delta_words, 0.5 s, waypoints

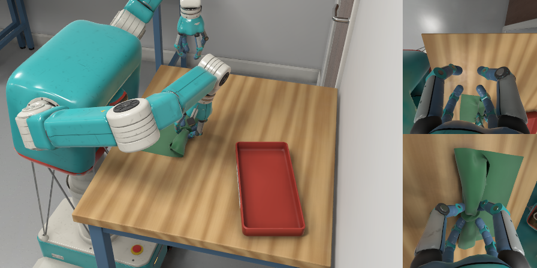R -34 835 1034, -32 95 8, -47 -23 85, 30, tips 0 -20 123, 22 0 123, 0 23 123, -20 0 124. L -26 746 1313, 1 100 0, 86 -1 52, 41, tips 0 27 123, 27 0 123, 0 -27 123, -27 0 123. Camera 856, 0 64 77, 100 -1 0

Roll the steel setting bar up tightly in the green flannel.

R up 2 tipnear 10 tipright 40 close 19t500516493i477500489m500476490r520500490 L right 0 close 1t500500500i500500500m500500500r499500500
